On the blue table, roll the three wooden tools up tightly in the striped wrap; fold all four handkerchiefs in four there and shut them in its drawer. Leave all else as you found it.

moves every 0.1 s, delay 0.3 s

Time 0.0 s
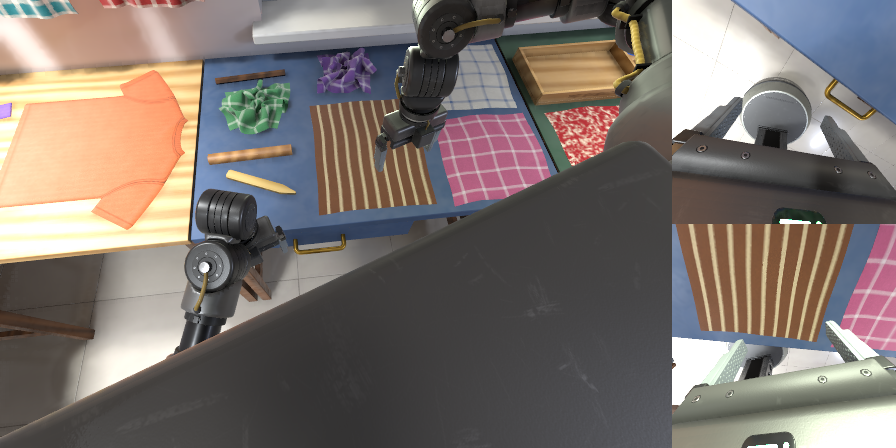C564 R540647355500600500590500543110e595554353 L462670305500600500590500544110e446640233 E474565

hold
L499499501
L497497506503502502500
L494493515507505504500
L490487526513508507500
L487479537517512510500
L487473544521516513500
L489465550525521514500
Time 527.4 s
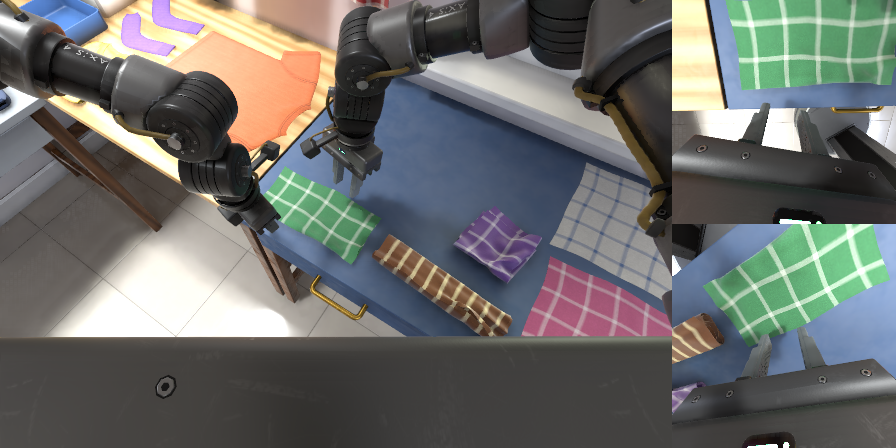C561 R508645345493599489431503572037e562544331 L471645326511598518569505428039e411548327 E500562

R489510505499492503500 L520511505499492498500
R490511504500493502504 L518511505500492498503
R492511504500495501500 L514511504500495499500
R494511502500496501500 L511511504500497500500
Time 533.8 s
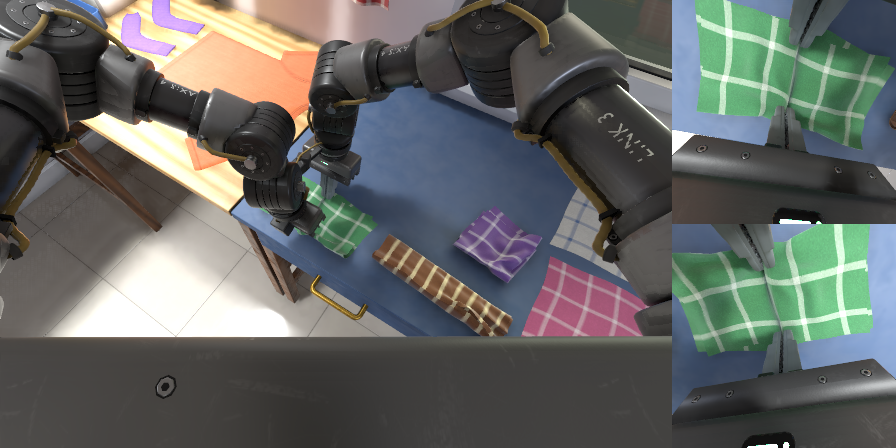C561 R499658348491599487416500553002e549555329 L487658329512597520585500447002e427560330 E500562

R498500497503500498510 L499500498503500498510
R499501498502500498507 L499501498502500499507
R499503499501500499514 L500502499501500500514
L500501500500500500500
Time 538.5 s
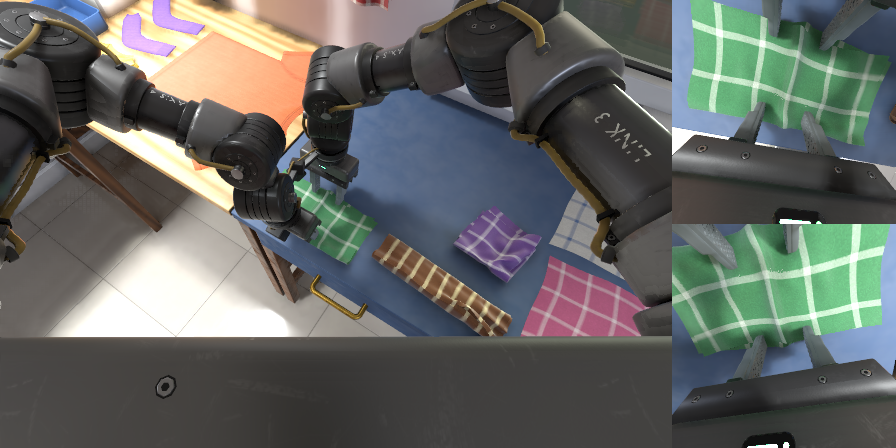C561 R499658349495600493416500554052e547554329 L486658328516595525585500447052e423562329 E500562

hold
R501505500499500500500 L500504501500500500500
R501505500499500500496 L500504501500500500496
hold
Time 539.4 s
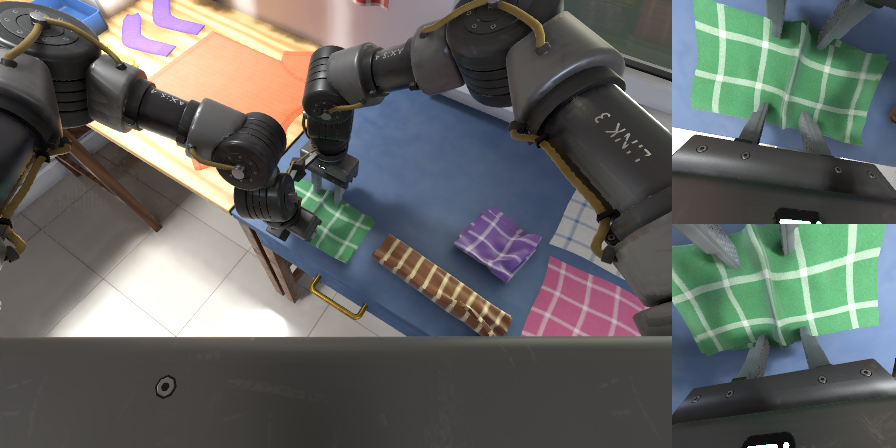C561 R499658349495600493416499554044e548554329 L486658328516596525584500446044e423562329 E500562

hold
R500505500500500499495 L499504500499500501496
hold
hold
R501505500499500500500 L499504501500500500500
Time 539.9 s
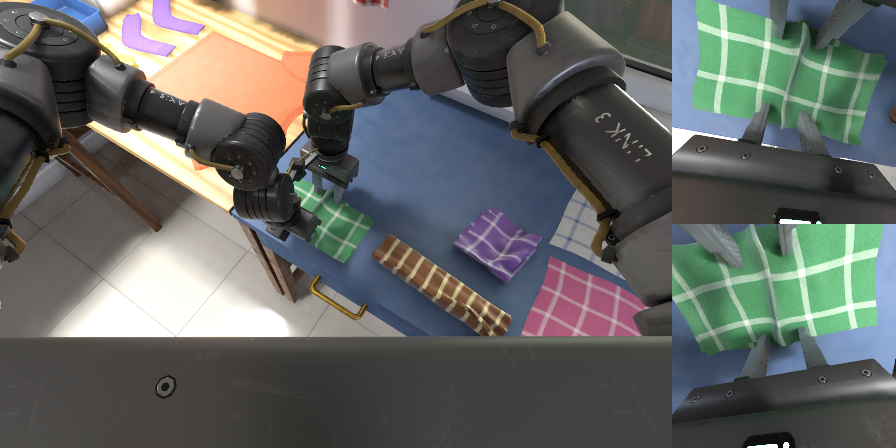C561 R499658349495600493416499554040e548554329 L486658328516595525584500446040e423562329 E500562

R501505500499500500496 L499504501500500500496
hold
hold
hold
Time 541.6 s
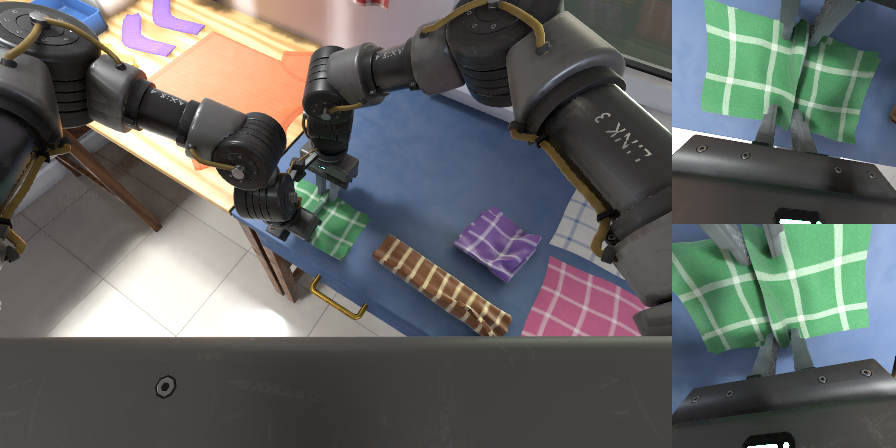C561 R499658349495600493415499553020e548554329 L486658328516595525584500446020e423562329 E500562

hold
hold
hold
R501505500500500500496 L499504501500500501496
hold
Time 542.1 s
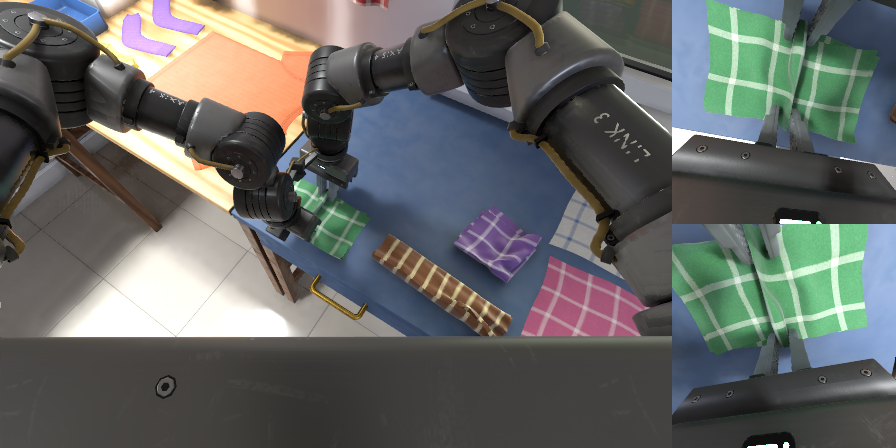C561 R499658349495600493415500553016e547554329 L486658328516596525584499446016e423562329 E500562

hold
hold
R501505500499500499494 L499504501500500500494
R501505500499500499494 L500504501500500500494
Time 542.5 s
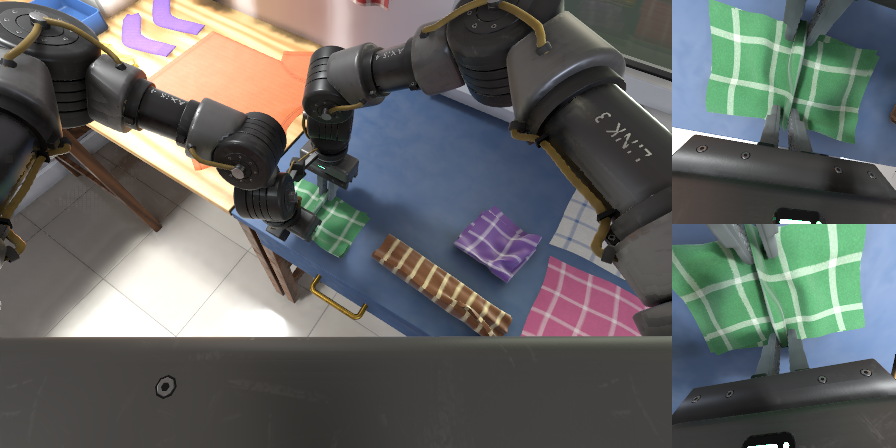C561 R499658349495600493415499553013e548554329 L486658328516596525584500446012e423562329 E500562

hold
R502505500499501500495
hold
hold
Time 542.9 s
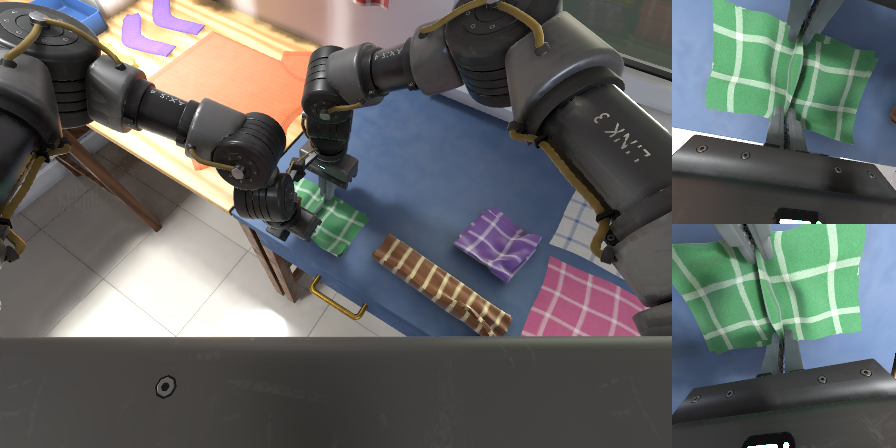C561 R499658349495600493415499553004e547554329 L486658328516595525584500446004e423562329 E500562

hold
hold
hold
hold
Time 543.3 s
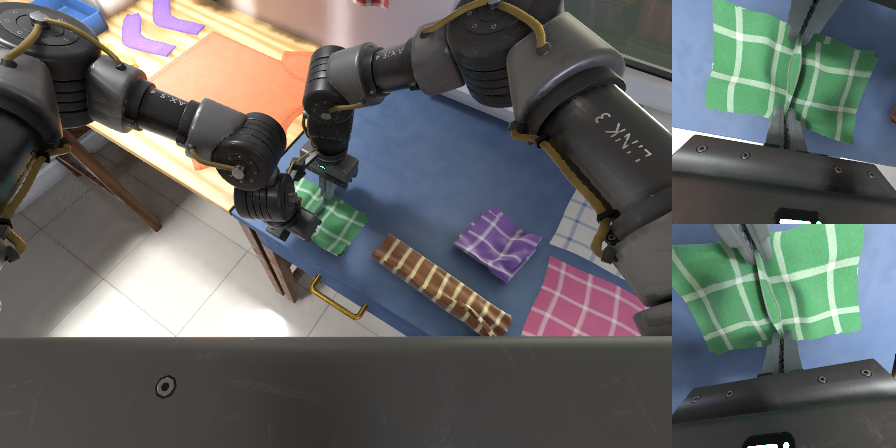C561 R499658349494600493416499554003e548554329 L486658328516596525584500446004e423562329 E500562

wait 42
R502501500 L499499501
R502496500 L499495500
R501490501 L499490501500500500495
R501484500 L500486500
R501483499 L500484499e502484502
R501483500 L500484499
R501484501 L500484500
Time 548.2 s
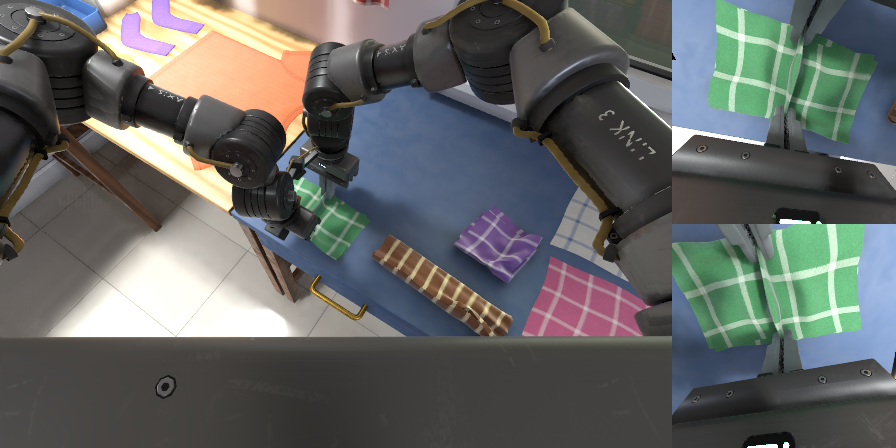C561 R499656348495600492416500554003e548553328 L486656328516596525584500446003e423560329 E500562

R501483501 L499484501499501500500
R500482501500501500500 L499483501
R500481501500502499500 L498482502500502500500
R501481502500503499500 L499481502500503501500
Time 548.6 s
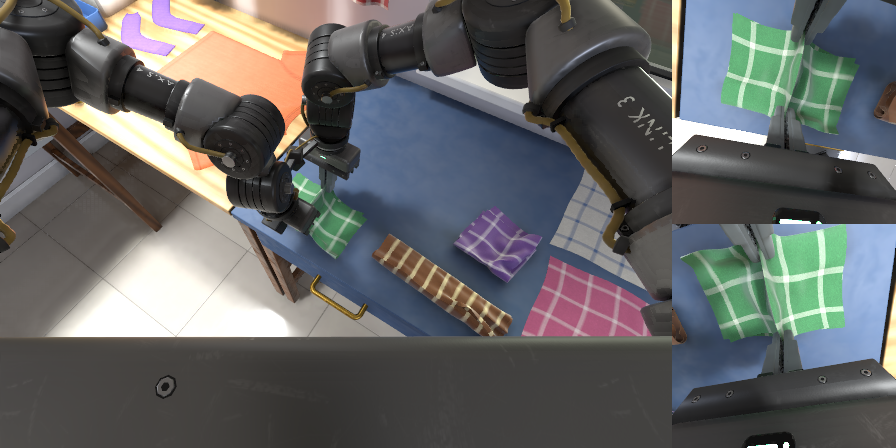C561 R499650349495600492416500554003e550548329 L486649328516595525584500446003e424554330 E500562

R501481502500503500500 L499481503500503501500
R502482502500504500500 L499482503500504500500
R502483503500504500500 L499484504500504500500
R502486503500504500500 L498486504500504500500
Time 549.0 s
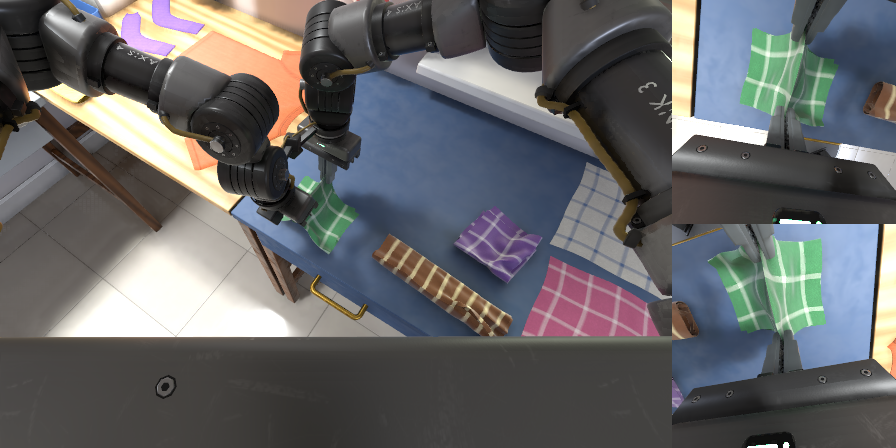C561 R499642349495600493417500556003e551543329 L485642329517596524583500444003e422548330 E500562

R501488503500504500500 L498488505500505500500
R502490504501506500500 L497490507500506500500
R502491505501508500500 L497491510500508501500e490489497
R503493507501511501500 L497492514501510501500
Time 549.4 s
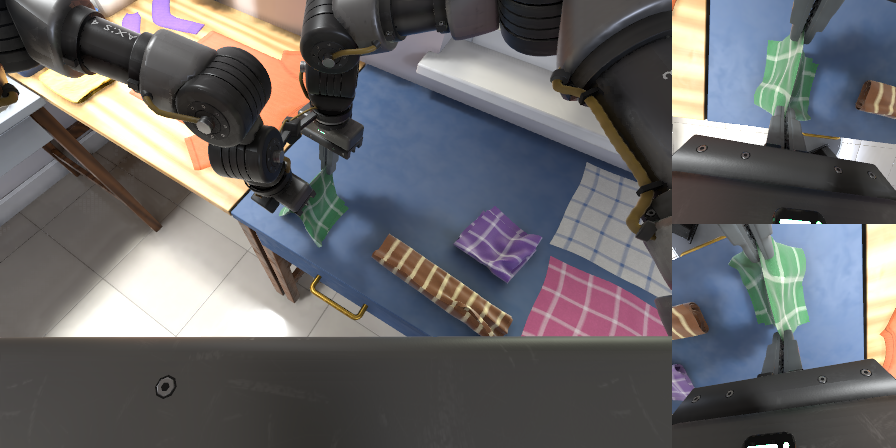C561 R500636350495600493420500560003e553539329 L485635330518596524580500440003e420543329 E500562

R503493509501513501500 L497492517501513501500
R503494510501515501500 L496493520501515501500
R503494511502517501500 L495493523501517501500
R503494511502518501500 L495494525502518501500
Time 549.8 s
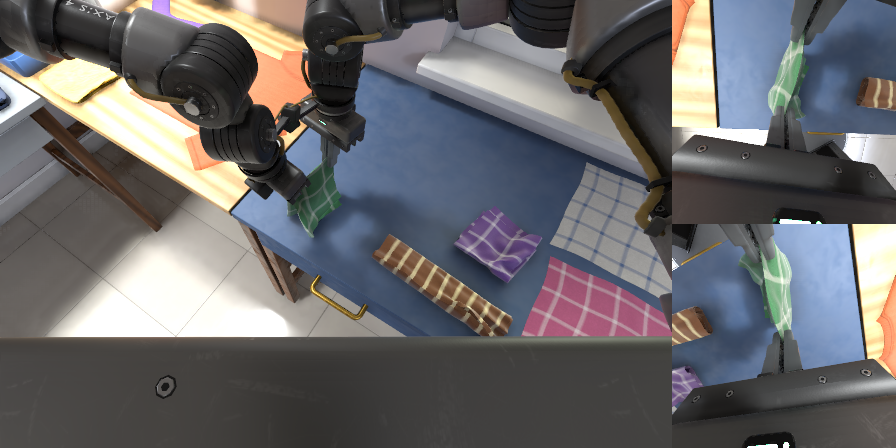C561 R501632352494600494427499568003e555537329 L484632334519596522573501432003e416540328 E500562

R504494512502518501500 L495495526502518501500
R504496513501518501500 L496495526502518501500
R504497513502518501500 L496496525502518501500
R503497513502517501500 L496497525502517501500
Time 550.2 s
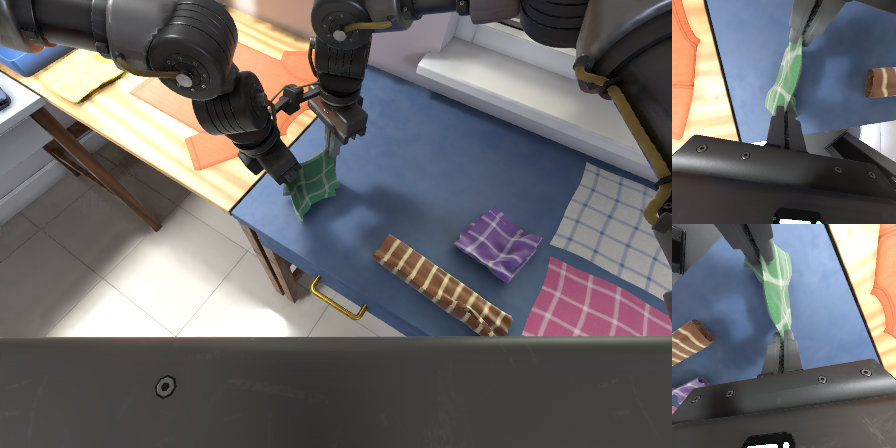C561 R502629356491600498444496583003e558537330 L482629343523596519556503417003e411539326 E500562

R503498512502515501500 L497499524502515501500e501495500
R502499513502513501500 L498499523502513501500
R502500513503512501500 L498499524503512501500
R502500514503512501500 L499500524503512500500
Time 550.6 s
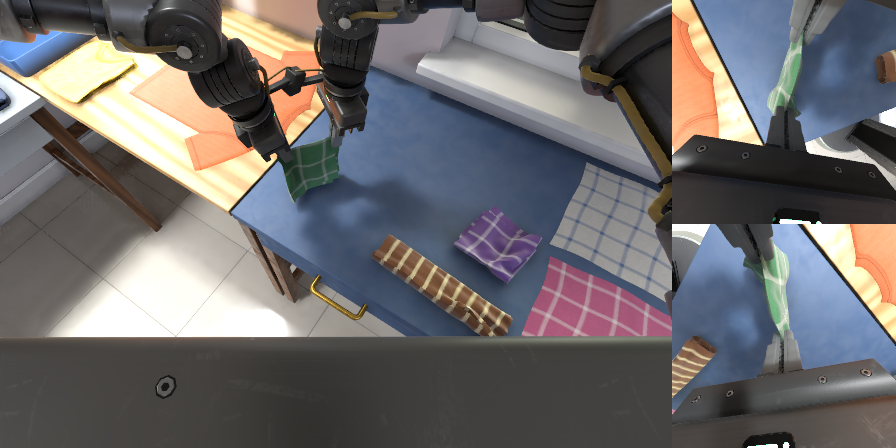C561 R503628361490599503466494594003e560538330 L480628353526595515534506406003e408538325 E500562

R501500515503512500500 L499501525504512500500
R500500515503511500500 L499501524503511500500
R500500513503510500500 L498500522503509501500
R500500510503508500500 L499500516502507501500
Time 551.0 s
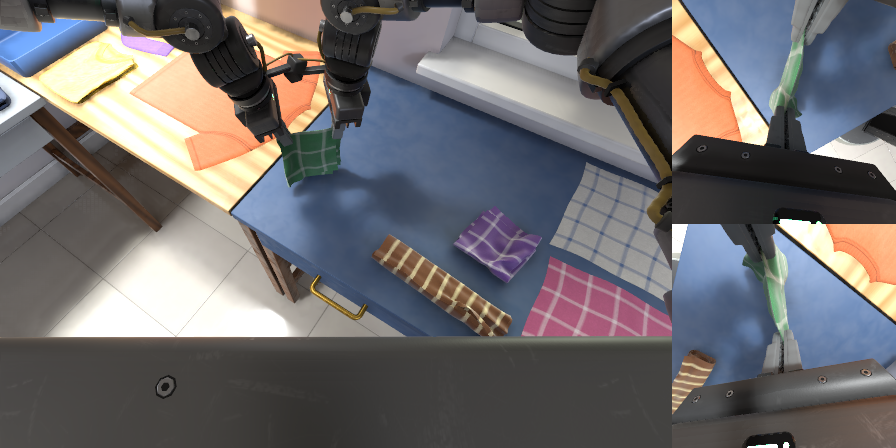C561 R504628367490599508483491598003e560540330 L480627363527595514517509402003e411537326 E500562

R501500506502506500500 L500500510502506501500
R500501502502503500500 L500501504502503500500
R500502499 L500502499502501500500
R500502496502500500500 L500503496
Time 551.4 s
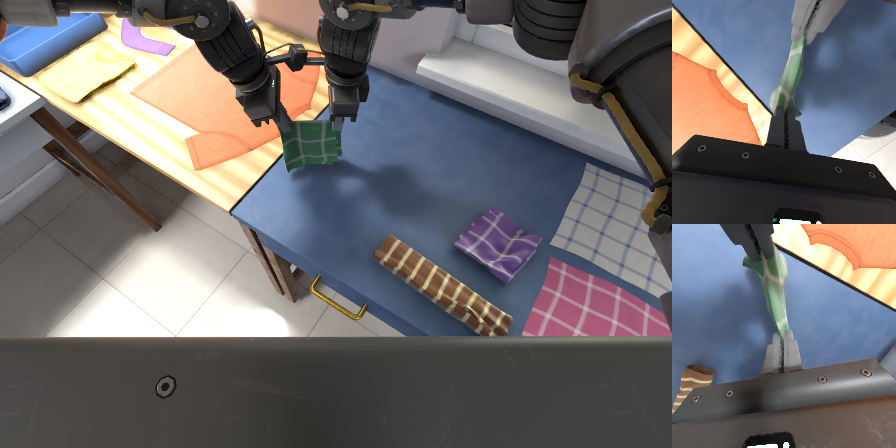C561 R504628372491599513497487599003e558541330 L480628371529595513504513401003e414538327 E500562

R500502496 L500502496501500500500
R500501497
hold
hold
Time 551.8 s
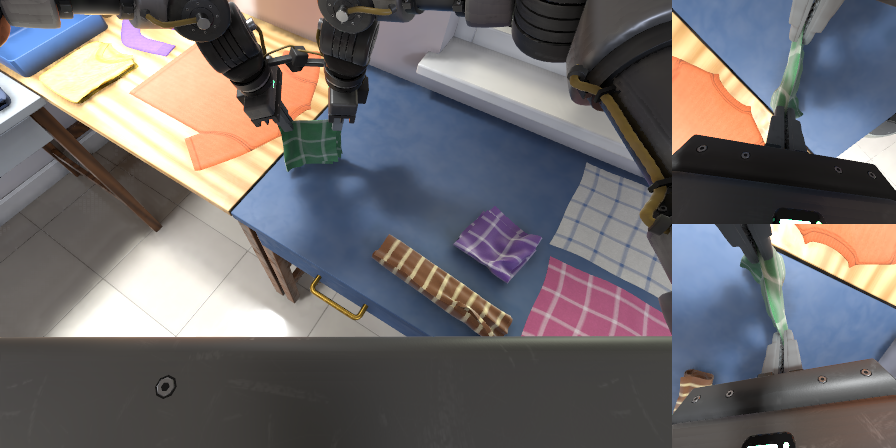C561 R504629372491598515499485599003e559541330 L480628372529595515501515401003e414538327 E500562

hold
hold
hold
hold
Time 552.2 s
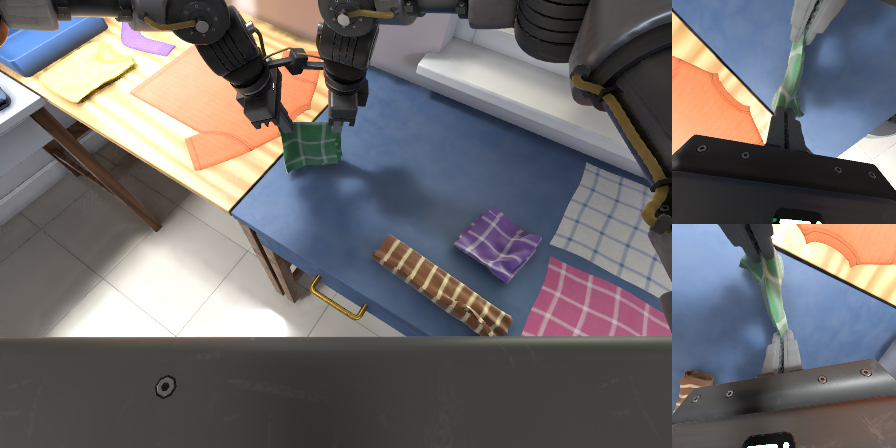C561 R504629371491598516499484599003e559542330 L480629371529594515501515401003e413539327 E500562

hold
R500503496 L500503496501500500500
R500507492502500500500 L500506491502500500500
R500509488 L500509488503500500500
R501509487503500500500 L500509487503500500500
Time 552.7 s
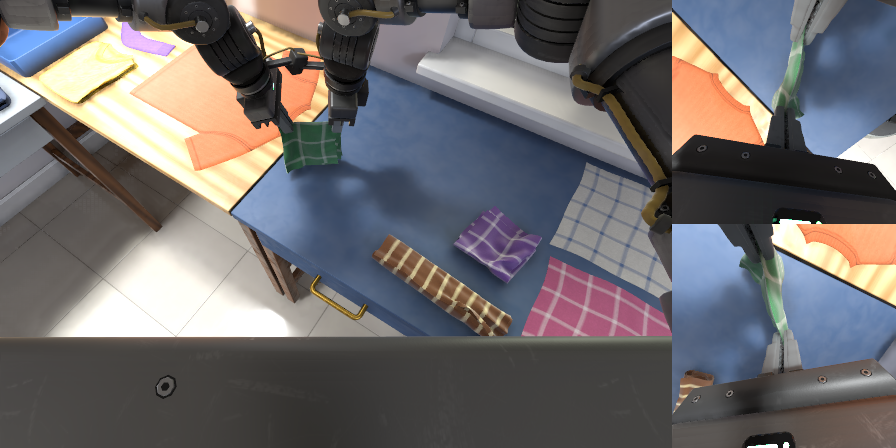C561 R504629371491598516499484599003e559542330 L480629371529594515501515401003e413539327 E500562

R501507487503500500500 L500508487503500500500e496503499
R500506488503500501500 L500506488503500500500e494499498
R500504488503500501500 L500504488503500500500e494499498
R501504488503500500500 L500504487503500500500
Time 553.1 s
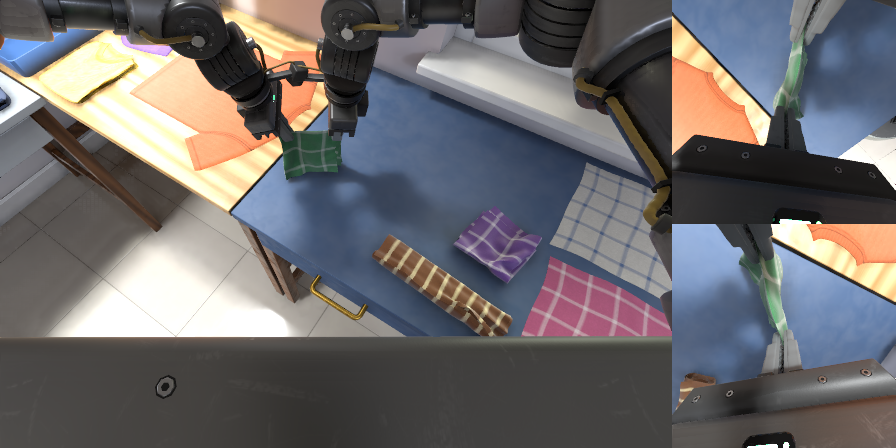C561 R504632368491598518499482598003e562543331 L480632367529594518501519402003e411540326 E500562

R500505487503500500500 L500505487503500500500
R500506486503500500500e503500500 L500506487503500500500
R500508485504500500500 L500507486504500500500
R501509485505500500500 L500509485504500500500
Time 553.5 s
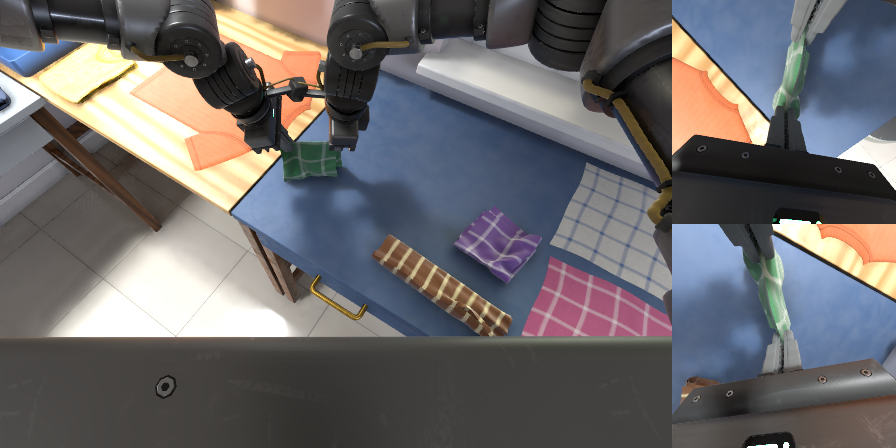C561 R504634363491597523499477597003e565545331 L480634362529593522501523403003e408541326 E500562

R501511484505500500500 L500511483505501500500
R501512484505500500500 L500513483505501501500
R500513484505500499500 L500514484505500501500
R500514484505500500500 L500514484506500500500
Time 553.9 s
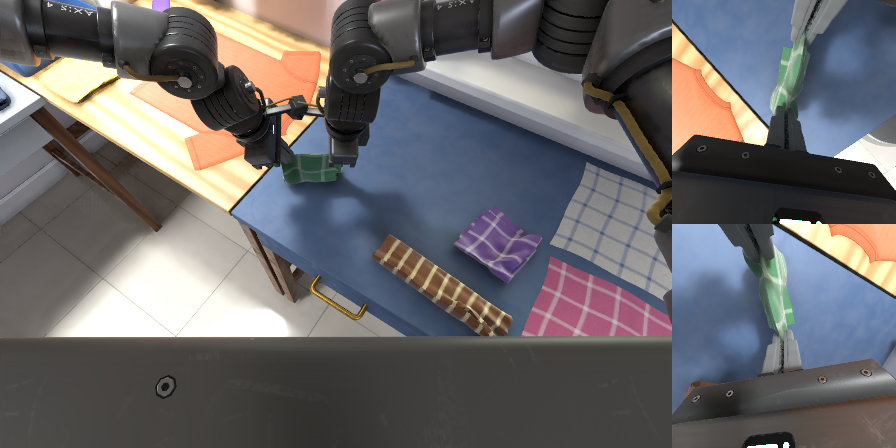C561 R504637357491596528499472596003e566546331 L480636357529592527501528404003e407543325 E500562

R500515484506500500500 L500514484506500500500
R500515484506500500500 L500514483506500500500
R500515483506500500500 L500515484506500500500
R500515483506500500500 L500516484506500500500
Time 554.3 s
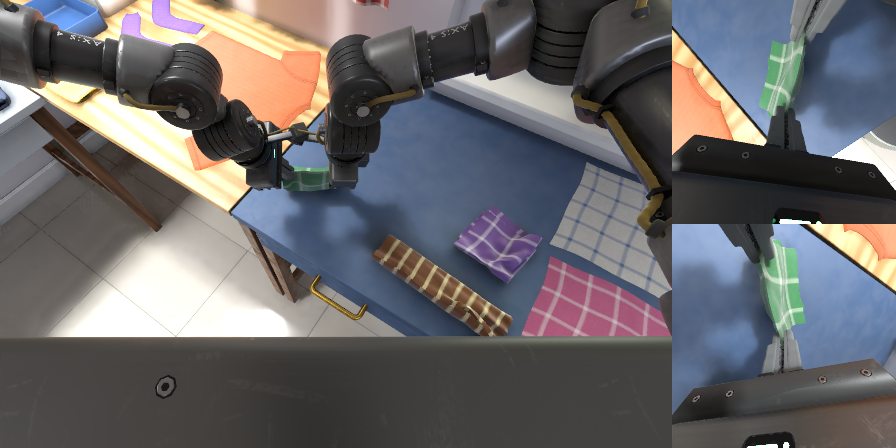C561 R504642351491593534499465594003e565549331 L480642351529590533501535406003e406548325 E500562

R501514485506500500500 L500515485506500500500e501516500
R500513486506500500500 L500513486506500500500
R500511487505500500500 L500511487505500500500
R500510488505500500500 L500510488505500500500
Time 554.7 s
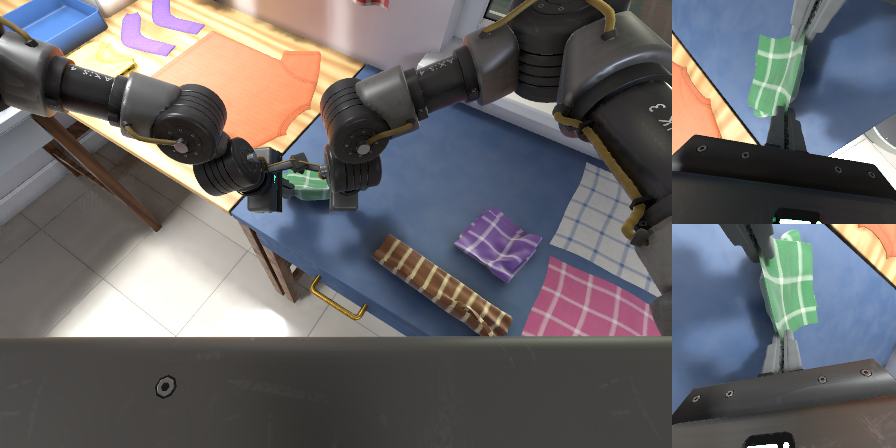C561 R504648344491590542499458591003e562555331 L480648344529587541501542409003e405555325 E500562

R501508489504500500500e487506497 L500508489504500500500
R500508490504500500500 L500508489504500500500
R500506492503500500500 L500506491503500500500
R500505493502500500500 L500505493502500500500
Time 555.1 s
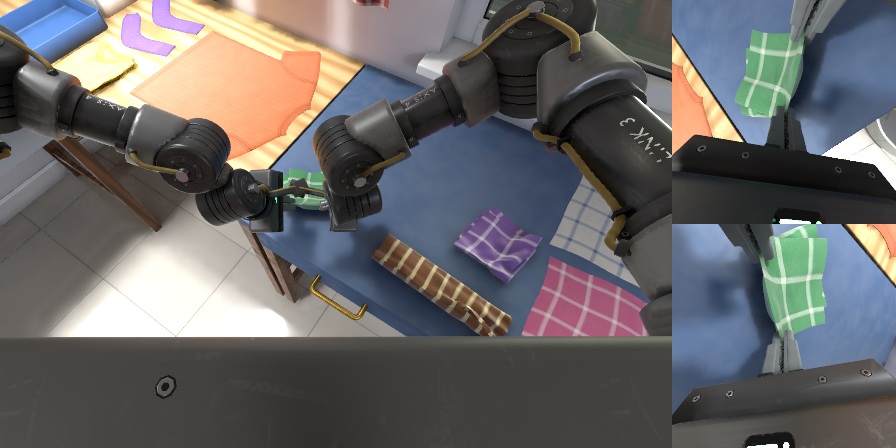C561 R504653339490587548499451587003e558560330 L480652339529583547501549413003e405561324 E500562

R501502496 L500502497
R501501498501500500500 L500501498501500500500
hold
hold
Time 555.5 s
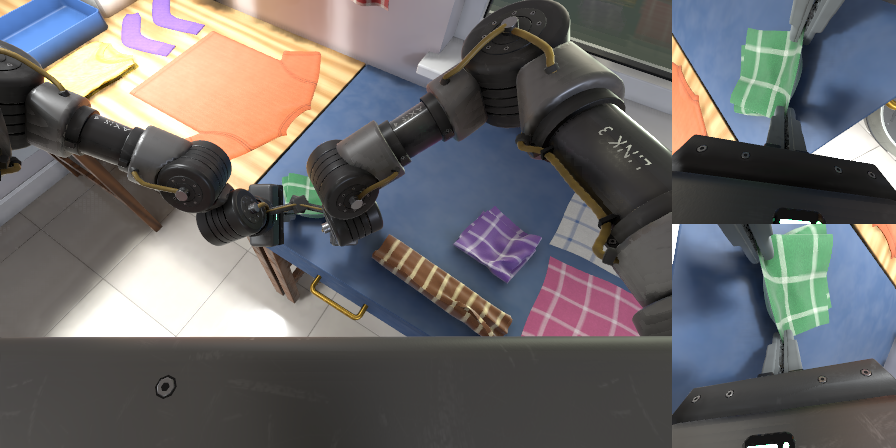C561 R504656336490585552499448585003e554562329 L480655335529581550501552415003e405566323 E500562

hold
R500499500500500500510 L500500500500500500510
R500499499 L500499500500500500511
R500498499 L500498499
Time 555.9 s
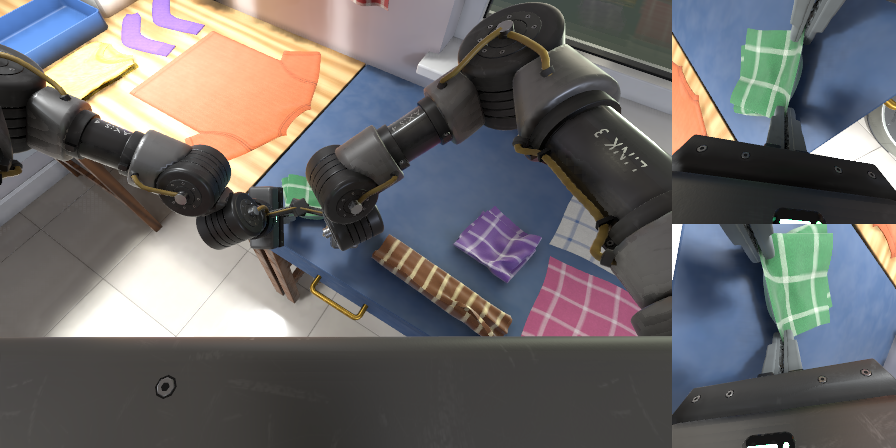C561 R504656335490584553499447585003e553563329 L480655335529581551501553415003e405567323 E500562

R500498498500500499507 L501498498500500500507
R500497498 L501498498
R500497497500500500500 L500497497
R500494496e496492501 L500493495499500500500
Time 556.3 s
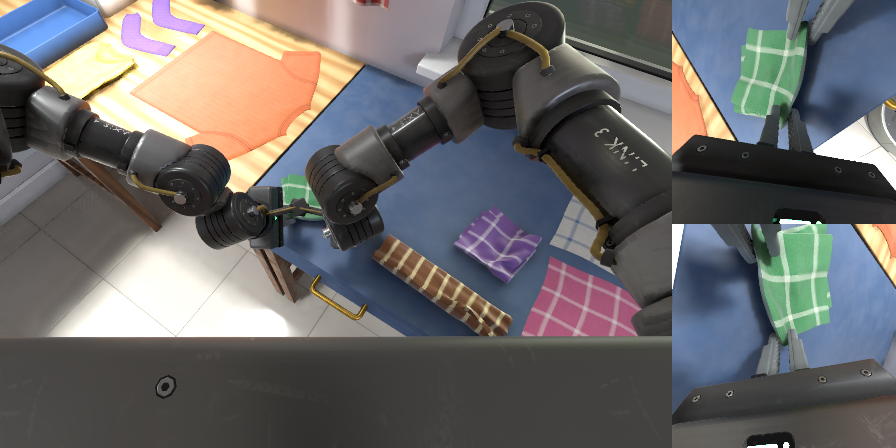C561 R505655335490585553499447585019e553563329 L480655335529581551501553415020e405567323 E500562

R500491493498501500500e493487500 L500490493498500500500
R500487490497500500500e493481501 L501487490497500500500
R500486488496500500503e494480501 L501486488496500501500
R500486488496500500500e495481501 L501486488496500501500
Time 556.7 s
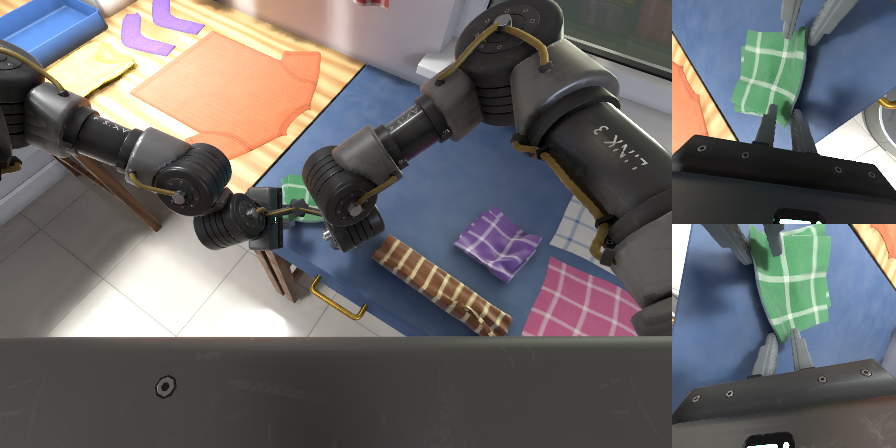C561 R504654334490585552499447585020e552561329 L480653333529581550501552415020e405566323 E500562

R502488491496500500504e500485500 L500487491496500501504
R509489495495500500500 L497490495495499501500
R517490498493500500500 L493490500493499503506
R525488501491500500500 L491489501491499504500
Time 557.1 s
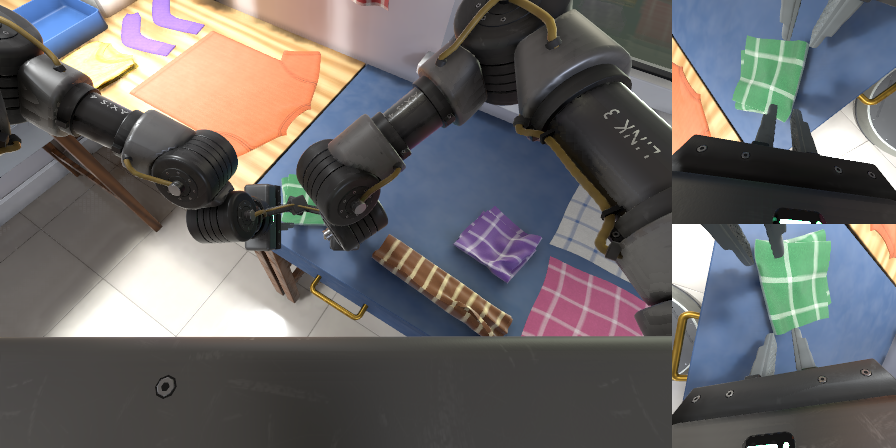C561 R504648329491587548499452588024e549554329 L480648329529584546501548412020e410558326 E500562

R529488502490500500504 L491487502490499505500
R532486502489500501500 L490486501489498506500
R532485501488500501500 L489485501489498506504
R533484501488500500500 L488484501488499505500
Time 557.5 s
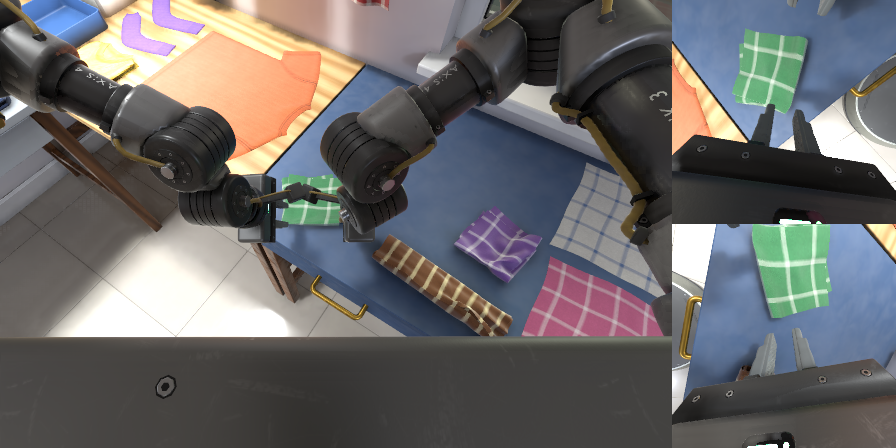C561 R512644329491592539499461592028e559549330 L477644328525589538500539408026e412550327 E500562

R533485501488500500504 L488485502488499505500
R529486501489500500500e544485491 L489486502489499505500
R527488501491500500500e536487491 L491488501491499505504
R523489501492500500500 L493489501492499504500
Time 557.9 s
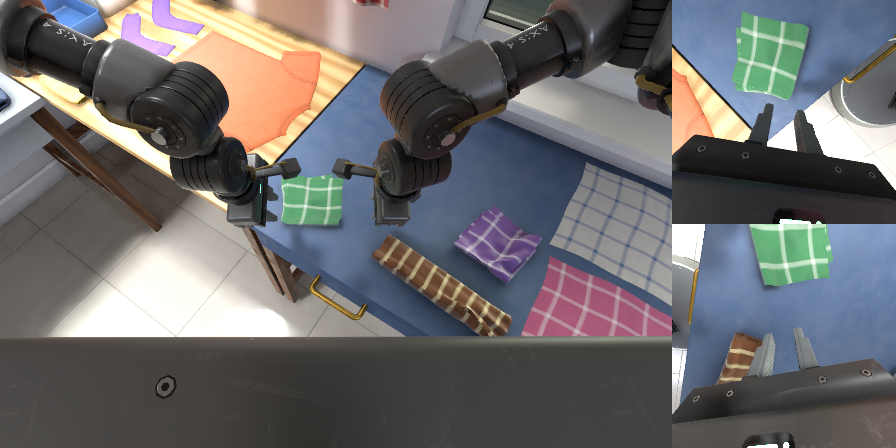C561 R525638329490596524499476597032e580543330 L473638329518596524499524403030e410539326 E500562

R517492501494501500500 L495491501494499503500
R510496500 L496496500
R503498500499500500503
hold
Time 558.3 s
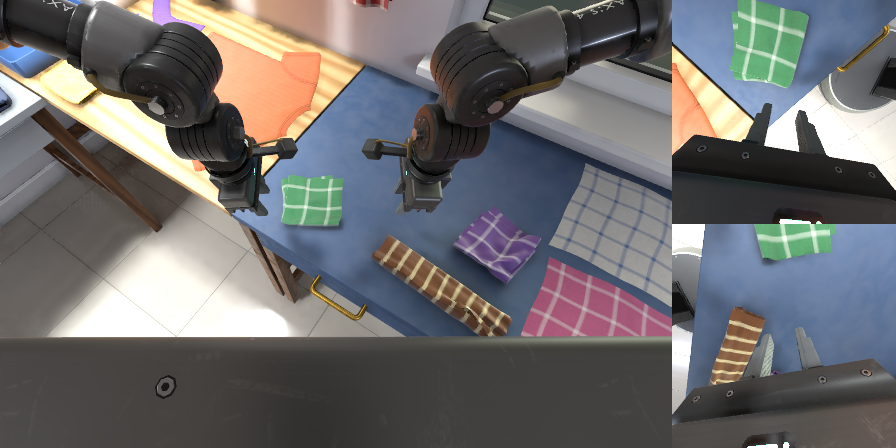C561 R535634330489599512499488599032e595539327 L469634329512599512500512401034e410533325 E500562

hold
hold
hold
hold
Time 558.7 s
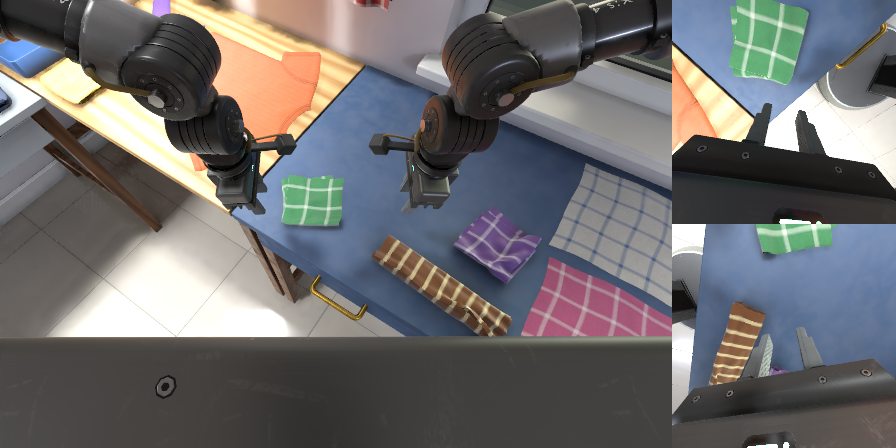C561 R536633330489599510500489599035e598538326 L469633329511599510500510401034e410532325 E500562

R500500500
B500500495
B500500487
B500500477
R502500500 L502500500 B500500467
B500500458
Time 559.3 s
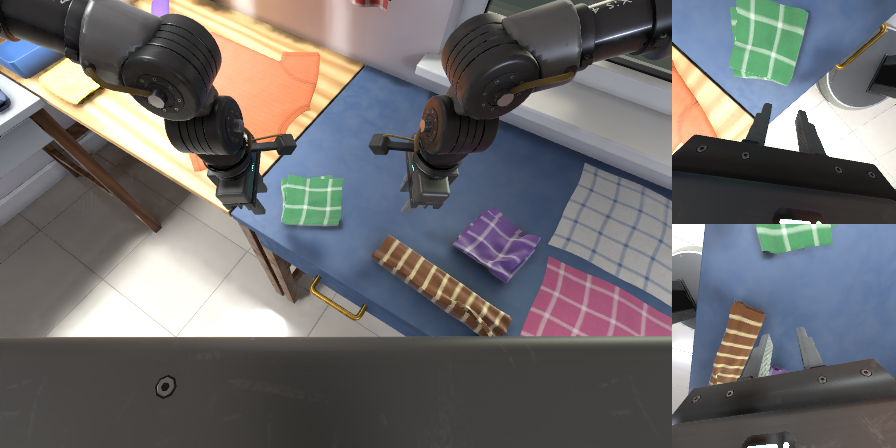C561 R536633330490599510500489599035e598538326 L469633329511599511500511401034e409532324 E500562

B500500449
L501499500 B500500442
B500500435
R501500499 B500500428
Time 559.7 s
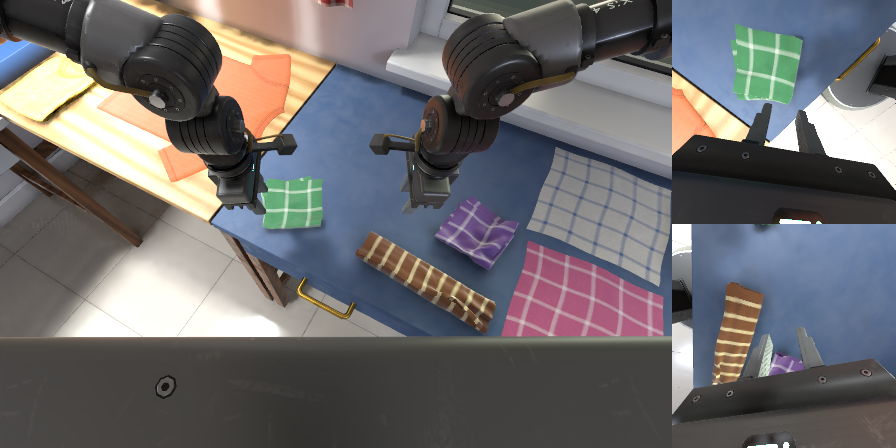C561 R537633330490599510500489599035e597538327 L469633329511599510500511401034e408532323 E500562

B500500424
L501500499 B500500419
B500500417
B500500413
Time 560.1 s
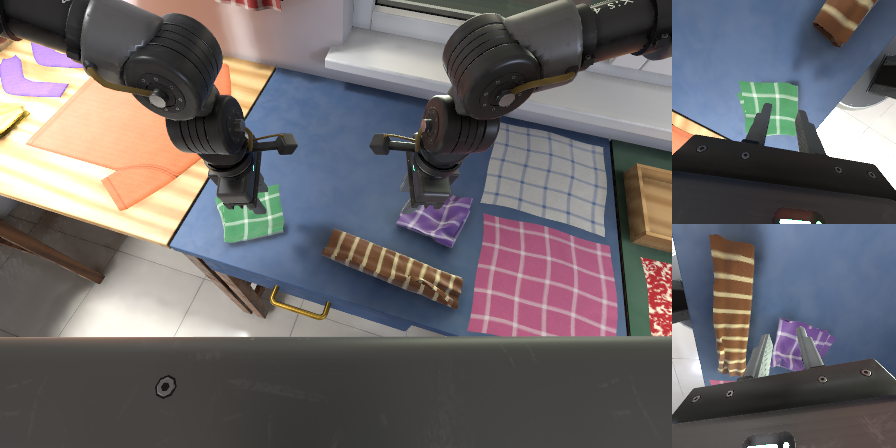C561 R537633330489599510500489599035e596538328 L469633330511599510500511401034e407532322 E500562

B500500412
B500500413
B500500414
B500500417
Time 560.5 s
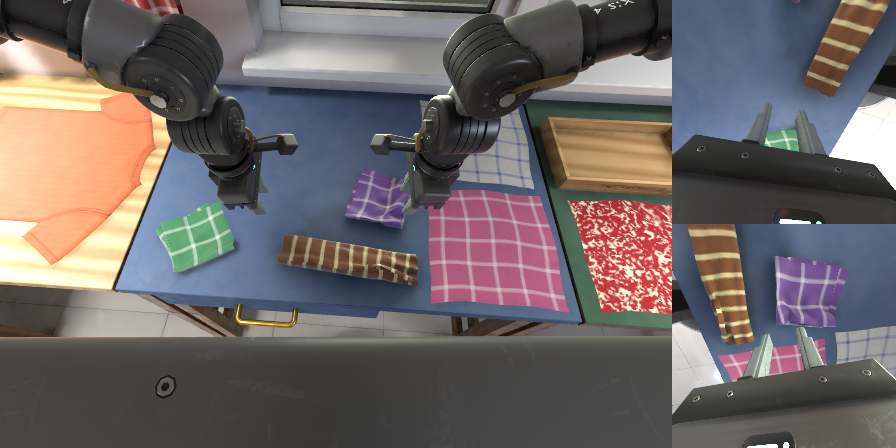C561 R537633329489599510500489599035e595538328 L469633329511599510500510401034e407532322 E500562

B500500420
B500500425
B500500431
B500500437
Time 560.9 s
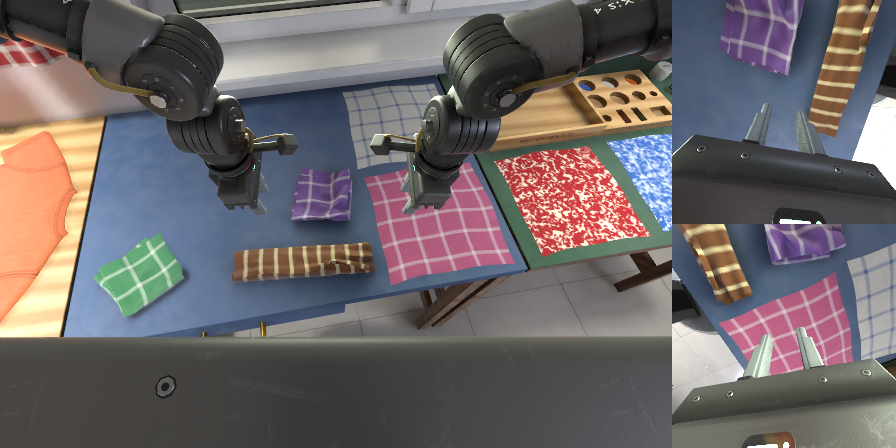C561 R537633329489599510500489599035e596538328 L469633329511599510500510401034e407532322 E500562

B500500444
L499500500 B500500453
B500500461
B500500470
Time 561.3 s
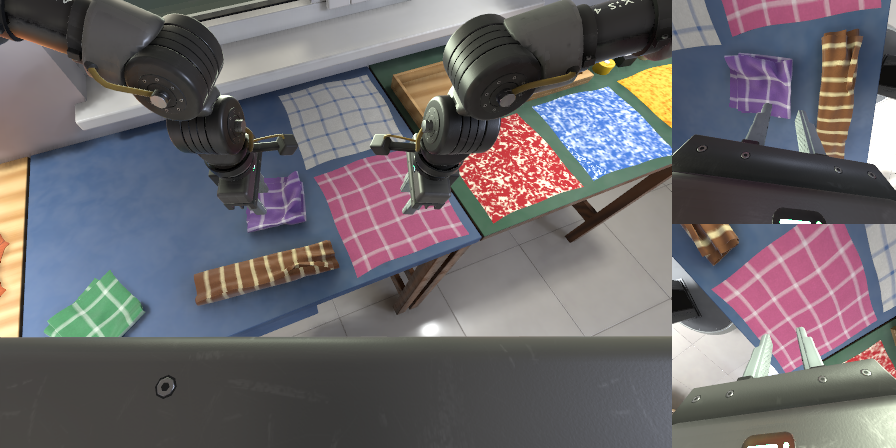C561 R537633330489599510500489599035e596538327 L469633329511599510500510401034e408532323 E500562

B500500479
R499500500 B500500489
R498500501 L498500499
hold
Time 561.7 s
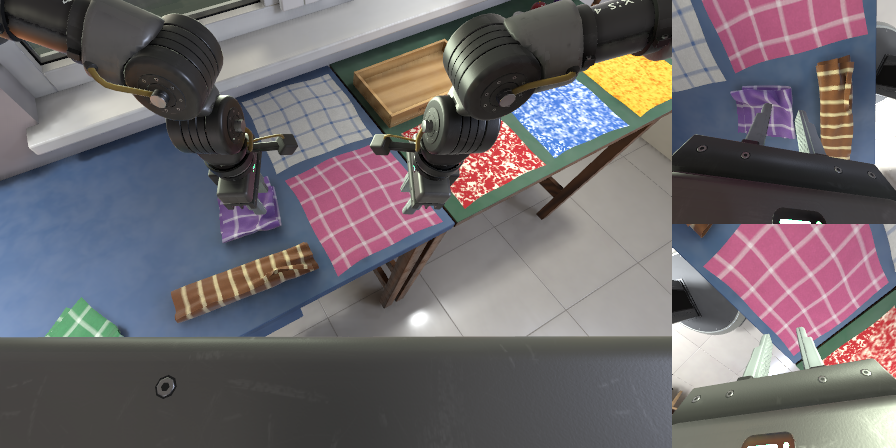C561 R537633330489599511500489599035e598538326 L469633329510599510500511401034e409532324 E500562

R499499500
hold
hold
hold
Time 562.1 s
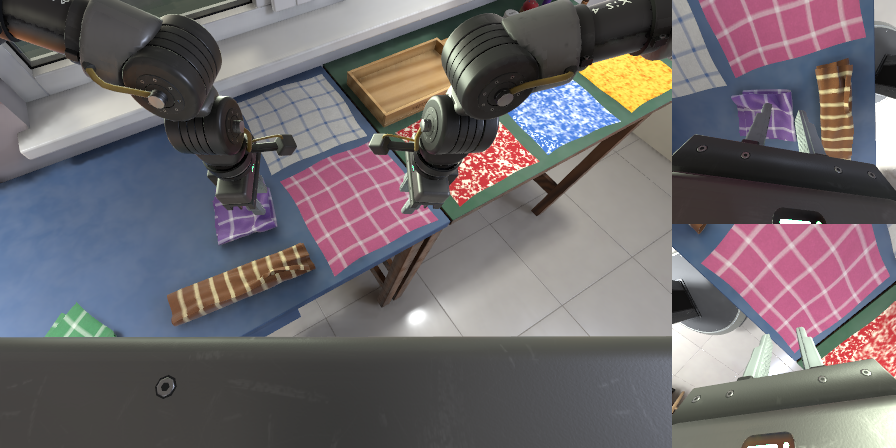C561 R536633330489599510500489599035e598538326 L469633329511599510500511401034e410532325 E500562

hold
R500501501500499500500 L501501500500499500500
R502505510499496499500 L507505501499496500500
R505509520499492498500 L515509503498492501500
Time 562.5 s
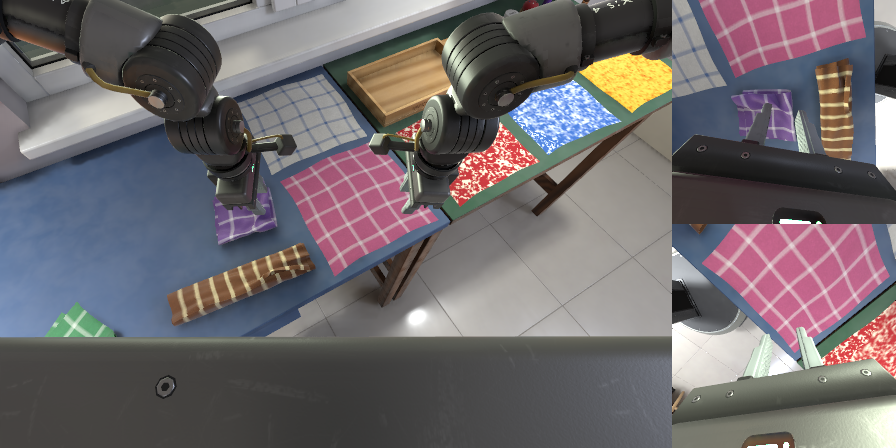C561 R536633330489599511500489599035e598538326 L469633329511599511500511401034e409532325 E500562

R507513529498489498500 L521513505497489502500
R508516533498487498500 L525515506497486502500
R509517534497486498500 L526517505497485501500
R508517534498486497500 L525517504497485501500
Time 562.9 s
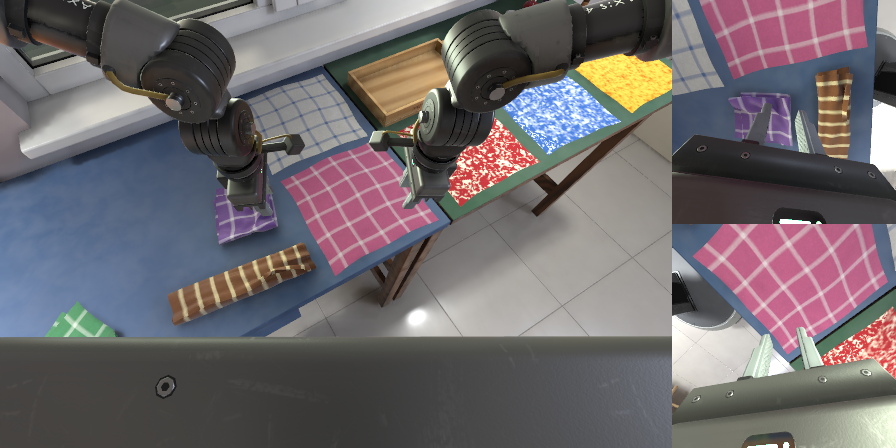C561 R538635335490599509492490599035e599539326 L473635330509599509507509401034e413533326 E500562

R505516531498487497500 L521517504497487501500
R503517527499487498500e482507505 L519517503498488501500
R501517523499488498500 L515517502498489501500
R500516520499490498500 L513517501498489501500e518513502
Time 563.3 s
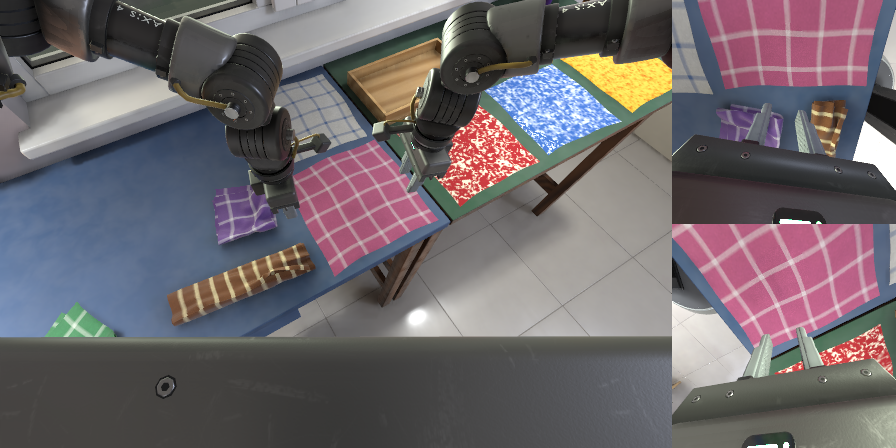C561 R541642348493600503474495596035e597543326 L482642332505600506527505404034e425539330 E500562

R499516517499491498500 L510517501498490500500
R499516515499491498500 L509517500498491500500
R499516511499493498500 L507515500498493500500
R499514508500495499500 L505513500499495500500
